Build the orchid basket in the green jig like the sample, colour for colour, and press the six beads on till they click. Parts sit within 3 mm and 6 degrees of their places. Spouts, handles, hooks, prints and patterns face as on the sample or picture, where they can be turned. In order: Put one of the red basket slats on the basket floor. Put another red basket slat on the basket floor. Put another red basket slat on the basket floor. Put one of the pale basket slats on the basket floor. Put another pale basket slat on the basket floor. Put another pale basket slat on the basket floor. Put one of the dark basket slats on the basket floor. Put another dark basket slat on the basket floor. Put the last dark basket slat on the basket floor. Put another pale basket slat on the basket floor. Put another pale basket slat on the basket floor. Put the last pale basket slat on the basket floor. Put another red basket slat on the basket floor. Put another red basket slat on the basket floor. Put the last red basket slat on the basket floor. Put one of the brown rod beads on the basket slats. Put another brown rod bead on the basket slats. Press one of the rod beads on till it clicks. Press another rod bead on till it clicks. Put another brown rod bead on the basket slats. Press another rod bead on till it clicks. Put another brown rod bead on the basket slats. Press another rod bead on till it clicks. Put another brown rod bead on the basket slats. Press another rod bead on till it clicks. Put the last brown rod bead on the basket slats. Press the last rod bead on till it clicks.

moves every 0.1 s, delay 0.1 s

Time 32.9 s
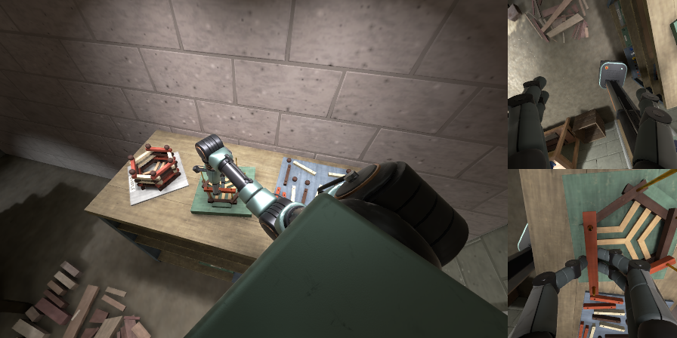C550 R465671366500600500506500600009t500486645i512513646m488513646e520623308 L381560227500600500571500570126t500575645i512426647m488426647e423485162 E455550

R501524500
R501518500t500518492i500485494m500485494
R501512499t500506498i500495498m500495498
R501506499t500499500i500501500m500501500
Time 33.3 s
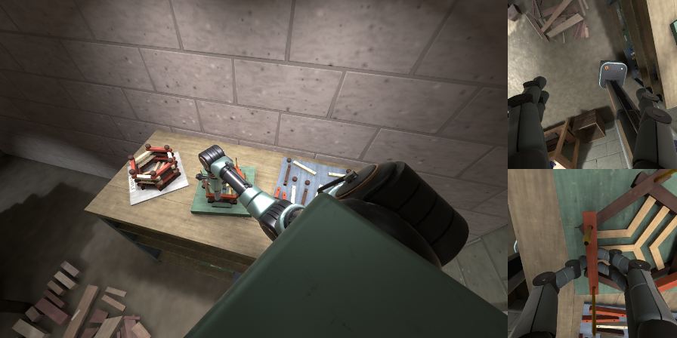C550 R465682366500600500507500600009t500486645i512513646m488513646e520623307 L381560227500600500571500570126t500575645i512426647m488426647e423485162 E455550

Rt500498500i500502500m500502500
Rt500497500i500503500m500503500
hold
Ri500502500m500502500
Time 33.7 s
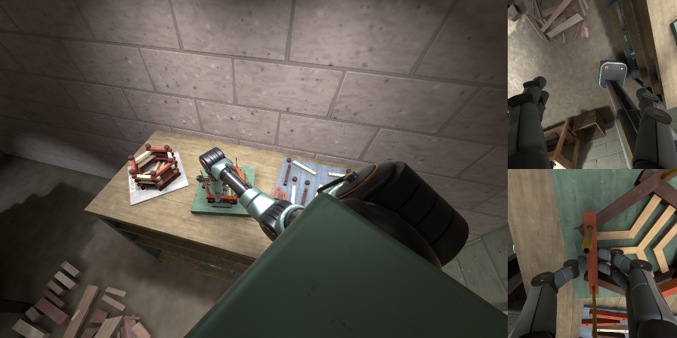C550 R465684366500600500506500600016t500483645i512515646m488515646e520624307 L381560227500600500571500570126t500575645i512426647m488426647e423485162 E455550

Rt500499500i500502500m500502500
R501495500t500499500i500502500m500502500
R501489500t500499500
R501479499t500499500
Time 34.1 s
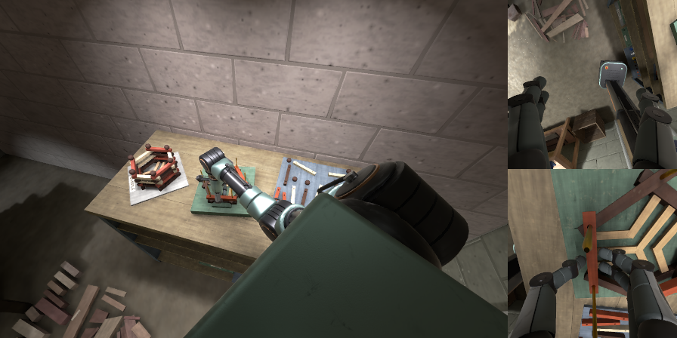C550 R465682366500600500506500600019t500482645i512518646m488518646e520624307 L381560227500600500571500570126t500575645i512426647m488426647e423485162 E455550

R501471499t500499500
R501462500
R501459500
R503464500500499500500
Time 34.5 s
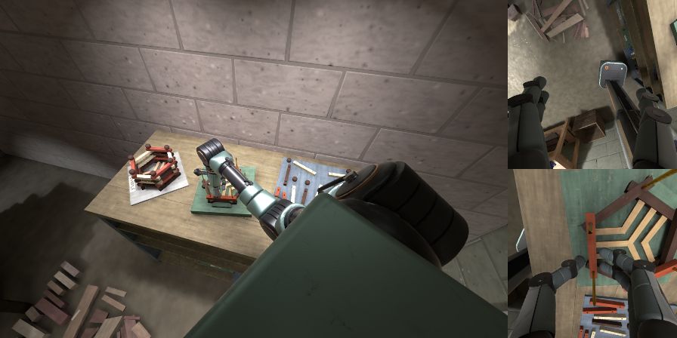C550 R465671366500600500506500600020t500481645i512518646m488518646e520623308 L381560227500600500571500570126t500575645i512426647m488426647e423485162 E455550

R506472500500497500500
R513480500500493501500
R521487500500489501500
R532495501501484502500
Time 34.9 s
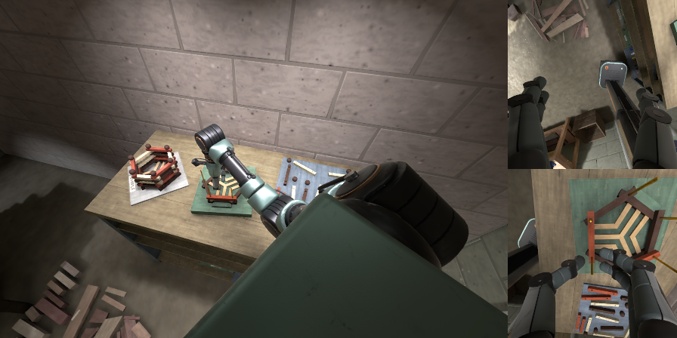C550 R469658366499600501499499600021t500480645i512518646m488518646e525623311 L381560227500600500571500570126t500575645i512426647m488426647e424485162 E455550

R541499502502479503500
R548499501502475502500
R552498499502472501500
R550501499502472500500
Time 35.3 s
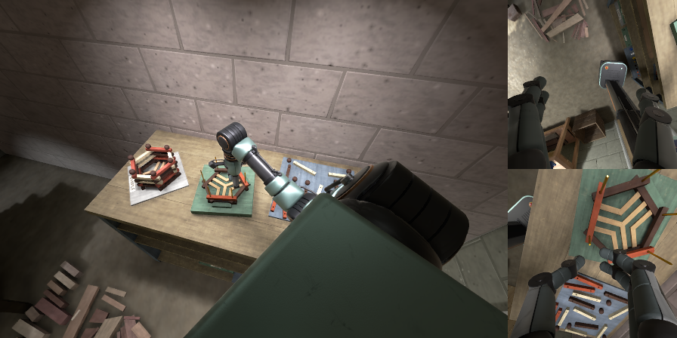C550 R487657366495600503465496594021t500480645i512518646m488518646e551622315 L381560227500600500571500570126t500575645i512426647m488426647e423485162 E455550

R547507500501472499500
R543515501501473499500
R540523502500473498500
R539530503500472498500
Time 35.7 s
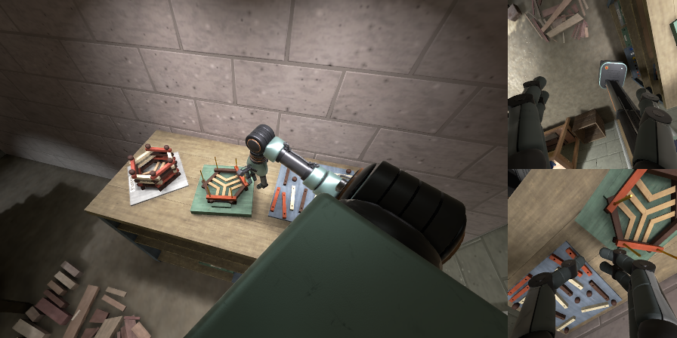C550 R504660367495600503433494574021t500480645i512518646m488518646e570614317 L380560227500600500571500571126t500575645i512426647m488426647e423485162 E455550

R536535505500474498500
R530539505500478498500
R524540504499483498500
R515535503499489498500
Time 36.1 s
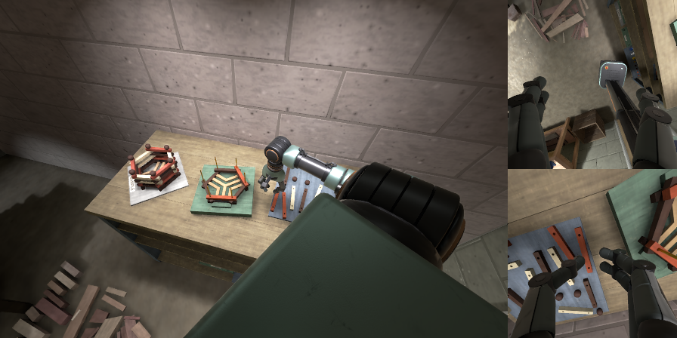C550 R521678369497600501409497541021t500480645i512518646m488518646e580610315 L380560227500600500571500571126t500575645i512426647m488426647e423485162 E455550

R509527502500493498500
R504517501
R503509500500498499500
R502503500
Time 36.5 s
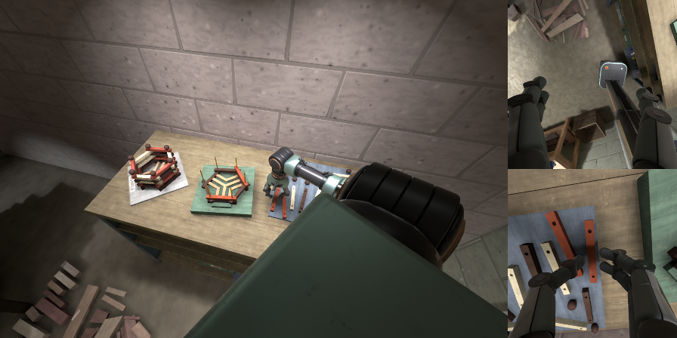C550 R525689370499600500405500533021t500480645i512518646m488518646e577614312 L380560227500600500571500571126t500575645i512426647m488426647e423485162 E455550

hold
hold
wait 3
R500499499
R499499499
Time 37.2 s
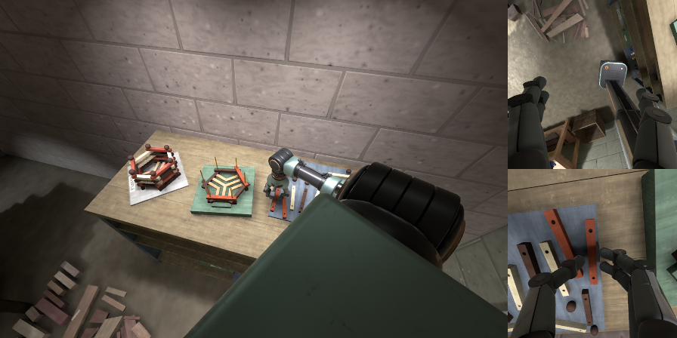C550 R525689370500600500405500532021t500480645i512518646m488518646e576614312 L380560227500600500571500570126t500575645i512426647m488426647e423485162 E455550

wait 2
R501499499
hold
R501501499
R501504499
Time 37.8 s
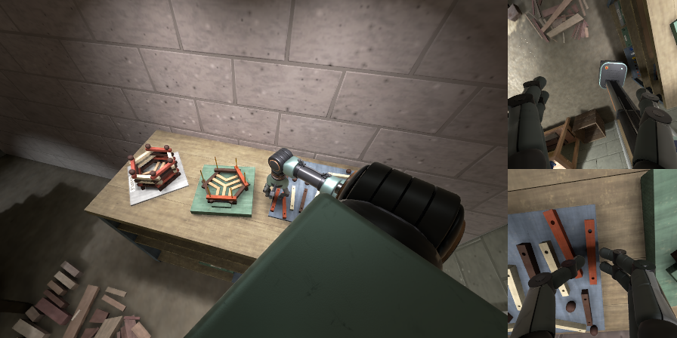C550 R525689370500600500405500532021t500480645i512518646m488518646e576614312 L380560227500600500571500570126t500575645i512426647m488426647e423485162 E455550

R501508499
R502512499
R501513499
R501511499
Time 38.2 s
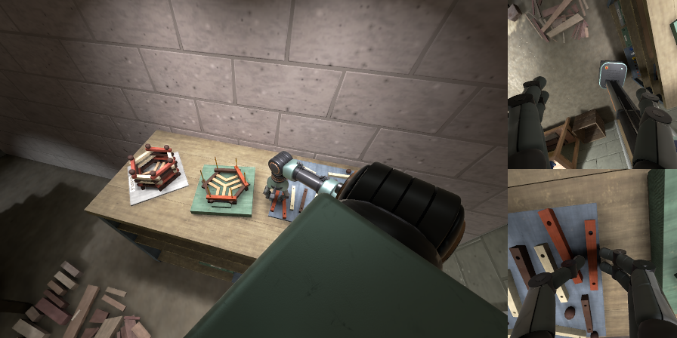C550 R525694370500600499405500532021t500480645i512518646m488518646e574615311 L380560227500600500571500570126t500575645i512426647m488426647e423485162 E455550

R501509499t500505500i500495500m500495500
R501505499
R500502499t500505500
Rt500505500i500495500m500495500
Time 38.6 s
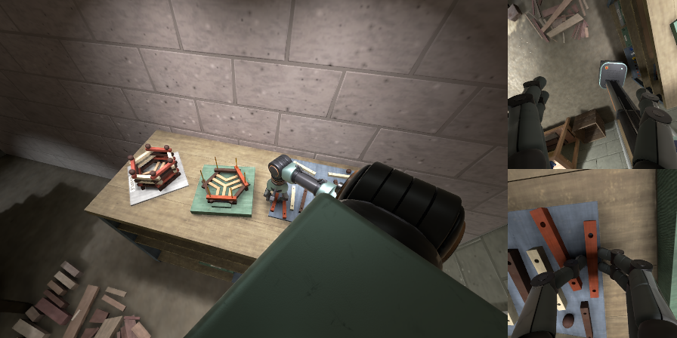C550 R525697370500600499405500532014t500484646i512515647m488515647e572617310 L380560227500600500571500570126t500575645i512426647m488426647e423485162 E455550

R501500499t500505498i500497499m500497499
Rt500514493i500489495m500489495
Rt500523488i500482492m500482492
R501497499t500525487i500480491m500480491
R500492499
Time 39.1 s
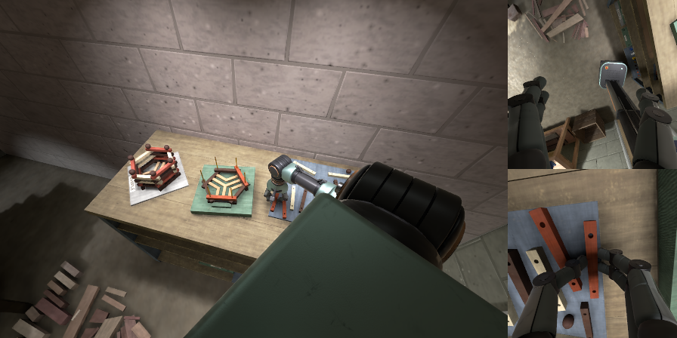C550 R525698370500600500405500532010t500486645i512513646m488513646e572617310 L380560227500600500571500570126t500575645i512426647m488426647e423485162 E455550

R499484500t500524487
R498474501501501500500
R494464503501502501500
R486457507500502502500
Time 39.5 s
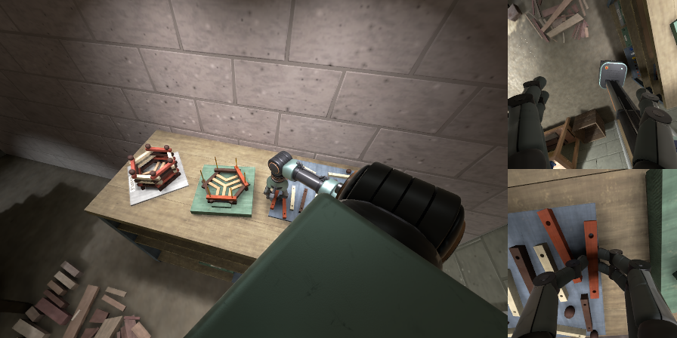C550 R524689371500600500406500533009t500487645i512513646m488513646e577613313 L380560227500600500571500570126t500575645i512426647m488426647e423485162 E455550

R478450512500503502500
R472449514501505502500
R467449516501505502500
R463451517500505503500
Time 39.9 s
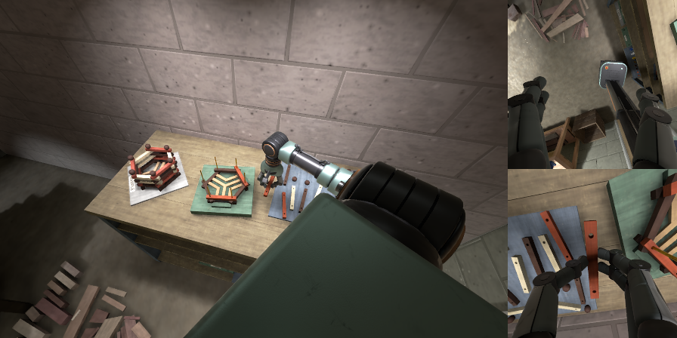C550 R515671375497600501407497537009t500487645i512513646m488513646e574610319 L380560227500600500571500570126t500575645i512426647m488426647e423485162 E455550

R458456518501505503500
R454463519501505502500
R450469518500505501500
R446471517500505500500
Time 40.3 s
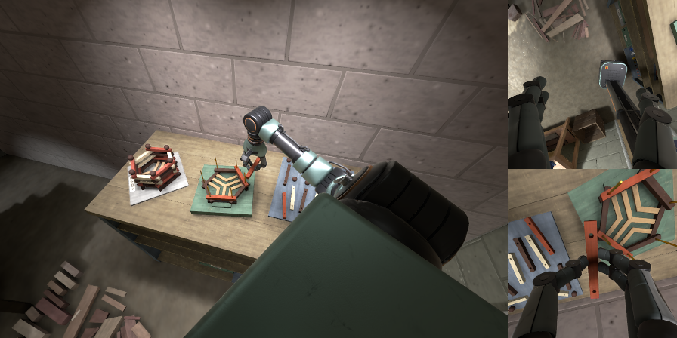C550 R497652384494600503411493544009t500487645i512513646m488513646e555613327 L380560227500600500571500570126t500575645i512426647m488426647e423485162 E455550

R445472515500505499500
R445472514500505499500
R448473511500504499500
R452475508500503498500
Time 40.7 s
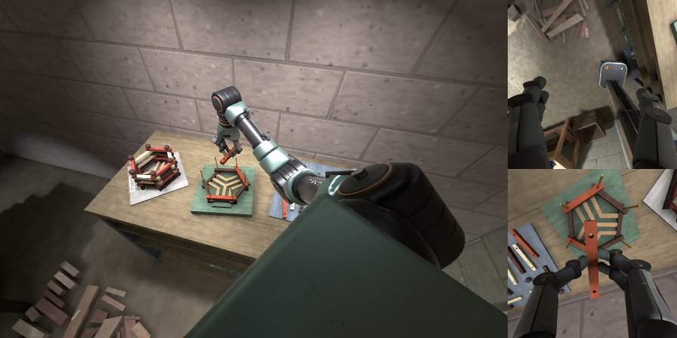C550 R474640391495600502414495551009t500487645i512513646m488513646e524608332 L381560227500600500571500570126t500575645i512426647m488426647e424485162 E455550

R461480505500503497500
R468484503499502498500
R478489501499501498500
R488493500
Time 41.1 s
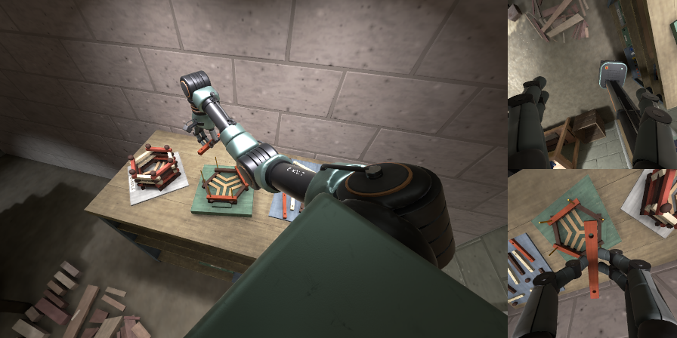C550 R455631394499600500416499555009t500487645i512513646m488513646e504595334 L381560227500600500571500570126t500575645i512426647m488426647e424485161 E455550

R495497499
R500499499
hold
hold
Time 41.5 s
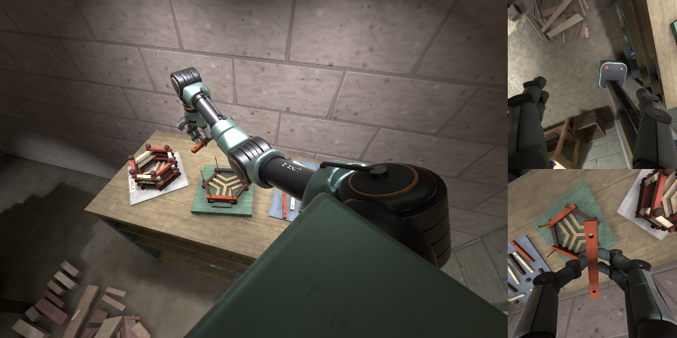C550 R451630394500600500416500555009t500487645i512513646m488513646e500592334 L381560227500600500571500570126t500575645i512426647m488426647e424485161 E455550

hold
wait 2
R502499499
hold
hold
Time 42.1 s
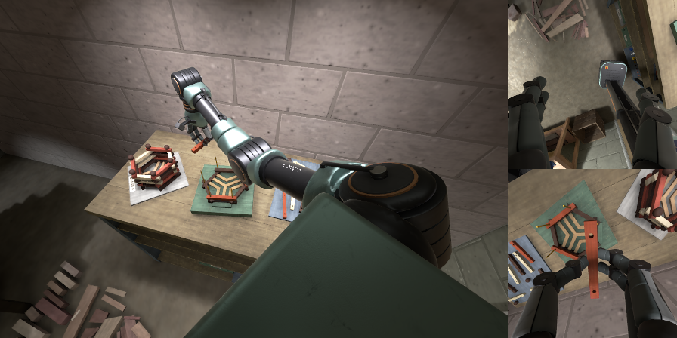C550 R451630394500600500416500555009t500487645i512513646m488513646e500592334 L381560227500600500571500570126t500575645i512426647m488426647e424485161 E455550

R502499500
hold
R501499499
R501503499e498502500 L501503499e499503503
R501510499e498508500 L501510499e499509503
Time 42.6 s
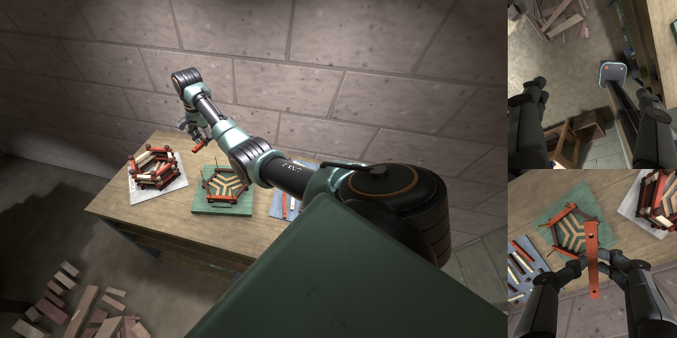C550 R451630394500600500417500555009t500487645i512513646m488513646e500592334 L381560227500600500571500570126t500575645i512426647m488426647e424485161 E455550

R501516499e499515500 L502517499e499516503
R501522499e499519500 L502522499e498520502
R501525499e499520500 L501525499e496521502
R501520499e499518500 L501521499e498519503
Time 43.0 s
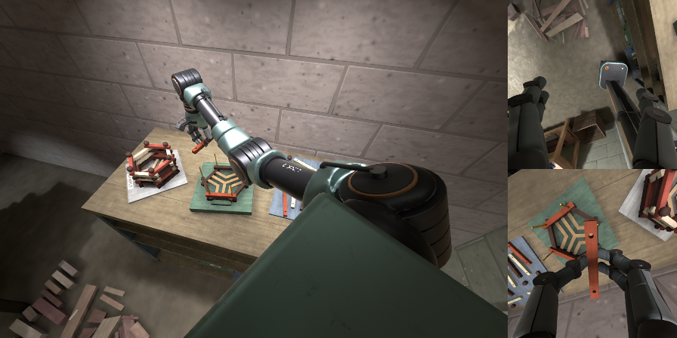C550 R451631394500600500417500555009t500487645i512513646m488513646e500593334 L381561227500600500571500570126t500575645i512426647m488426647e422487161 E455550

R501517499e499517501 L501517499e500518503
R502516499e499517501 L502516499e501518503
R502518499e499518501 L502519499e500519503
R502520500e499519501 L502521499e499520503
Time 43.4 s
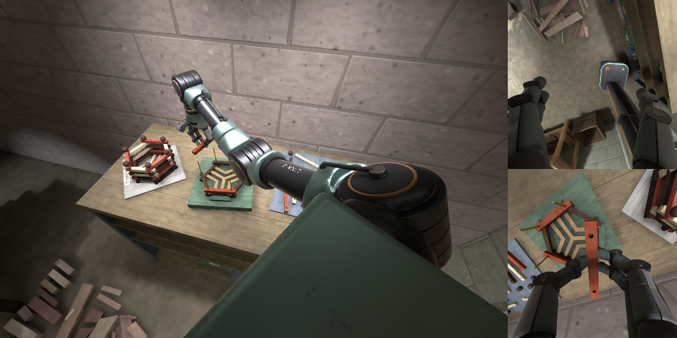C550 R451631394500600500416500555009t500487645i512513646m488513646e501594334 L381562227500600500571500570126t500575645i512426647m488426647e423487161 E455550

R501520500e498518501 L501520499e499520503
R501519499e498518501 L500519499e500519503
R501518499e498518500 L501518499e500519503
R501513499t500523488i500480490m500480490e498516501 L502513499e503517504
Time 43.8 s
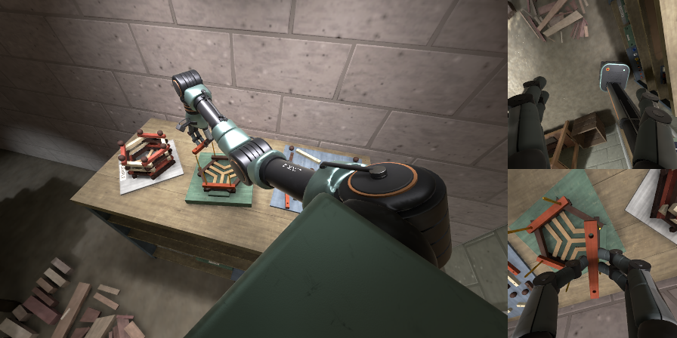C550 R451632394500600500417500555009t500487645i512513646m488513646e500593334 L381562227500600500571500570126t500575645i512426647m488426647e423487161 E455550

R501506499e498509501 L502506499e503510504
hold
hold
hold
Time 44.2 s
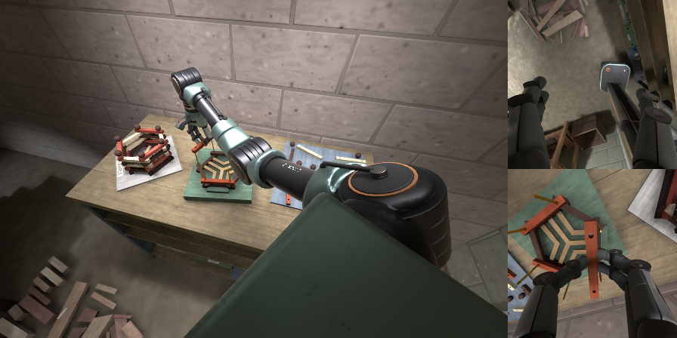C550 R451630394500600500417500555009t500487645i512513646m488513646e500592334 L381560227500600500571500571126t500575645i512426647m488426647e424485161 E455550

hold
hold
R498499501500501500500
R496499502
